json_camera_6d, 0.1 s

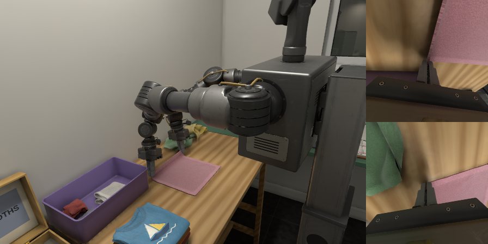R -4 156 1306, 20 94 26, 81 -1 -59, 3. L -145 239 1112, 7 99 10, 81 0 -59, 3. Base. Camera 662, -4 -93 -37
{"right": {"position": [-0.004, 0.156, 1.306], "rotation": [0.552, -0.327, 0.767, 0.809, -0.012, -0.587], "gripper": 0.003}, "left": {"position": [-0.145, 0.239, 1.112], "rotation": [0.583, -0.123, 0.803, 0.809, 0.000, -0.587], "gripper": 0.003}, "base": [0.000, 0.000, 0.000]}

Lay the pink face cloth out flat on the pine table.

{"right": {"position": [-0.013, 0.160, 1.312], "rotation": [0.552, -0.329, 0.766, 0.811, -0.002, -0.585], "gripper": 0.004}, "left": {"position": [-0.154, 0.243, 1.119], "rotation": [0.582, -0.126, 0.803, 0.810, 0.008, -0.586], "gripper": 0.004}, "base": [0.000, 0.000, 0.000]}
